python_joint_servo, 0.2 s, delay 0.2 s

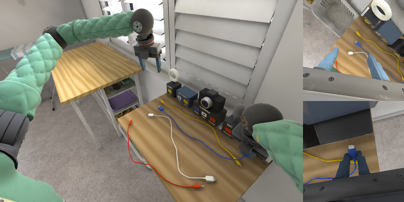R joints 103 22 -110 96 -89 67 -123, 818 44 52, 19 6 -98, 29 -96 -1, 18. L joints 138 76 -124 121 98 -96 89, 612 476 241, 8 9 -99, 73 -68 0, 71. Torso joints 538. Camera 459 -151 575, 16 76 -64, 95 -29 -12
right.servo_j([1.799, 0.389, -1.915, 1.681, -1.562, 1.170, -2.149])
right.gripper.move(0.018)
left.servo_j([2.409, 1.325, -2.162, 2.106, 1.718, -1.670, 1.545])
left.gripper.move(0.071)
torso.move(0.538)

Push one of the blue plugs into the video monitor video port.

right.servo_j([1.798, 0.388, -1.916, 1.680, -1.564, 1.169, -2.147])
right.gripper.move(0.000)
left.servo_j([2.356, 1.266, -2.187, 2.127, 1.660, -1.628, 1.911])
left.gripper.move(0.060)
